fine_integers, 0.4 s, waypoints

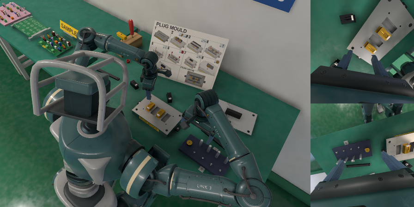R 311 -251 184, 0 0 -100, 0 100 0, 110. L 403 65 112, 0 -3 -100, -90 -43 1, 58. Base. Camera -147 -395 944, 48 38 -79, 63 -77 2
31082,-25071,18450,-3,-31383,16,11000,40310,6499,11159,26406,-16665,263,5773,0,0,0

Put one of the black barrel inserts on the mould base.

31084,-25068,18460,-5,-31384,28,11000,42533,13939,10612,29672,-9858,236,5773,1,-2,0
